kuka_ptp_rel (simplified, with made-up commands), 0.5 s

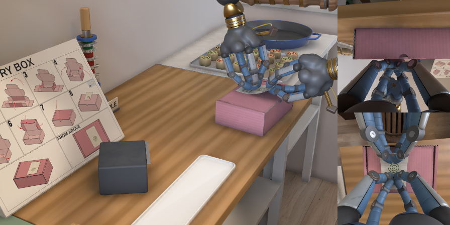R joints -19 26 13 62 -1 -106 -31, 616 -102 91, -34 3 -94, 72 65 -24, 7, tips 0 -15 179, 15 -1 179, 2 11 177, -12 -2 177. L joints -84 -7 24 85 -61 -54 39, 547 -98 99, 88 -7 -46, -27 73 -62, 3, tips 0 11 177, 11 0 178, 0 -11 178, -11 -1 178. Torso joints 625. Base. Camera 158 1192 647, 45 -78 -43, -87 -50 -1

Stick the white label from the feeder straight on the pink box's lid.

R: PTP_REL {A1 0.03, A2 0.02, A3 0.00, A4 -0.09, A5 -0.01, A6 0.05, A7 -0.02}
R: GRIP(13.0)
R: SET_middle({middle_x -2.0, middle_y 2.4, middle_z 1.8})
R: SET_ring({ring_x -3.3, ring_y 2.0, ring_z 2.1})
L: PTP_REL {A1 0.01, A2 0.02, A3 0.03, A4 0.01, A5 0.04, A6 0.03, A7 -0.06}
L: GRIP(0.0)
L: SET_middle({middle_x 0.0, middle_y -12.2, middle_z 5.2})
L: SET_ring({ring_x -13.0, ring_y 0.0, ring_z 6.0})
